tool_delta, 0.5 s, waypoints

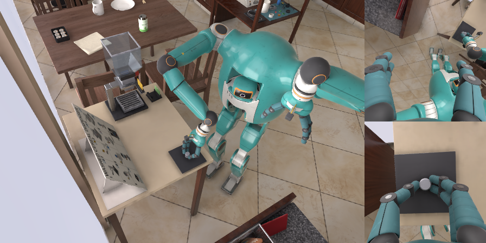R 76 1134 706, -36 91 -22, -51 1 86, 18, tips 0 -19 146, 12 16 147, -12 16 147. L 364 685 541, 0 100 0, -79 0 61, 126, tips 0 75 145, 12 -74 147, -12 -74 147. Base. Camera 1167, 3 78 62, 100 -4 0

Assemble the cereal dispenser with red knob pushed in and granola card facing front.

R505500489500500500482t500511497i500494497m500491498 L500500500
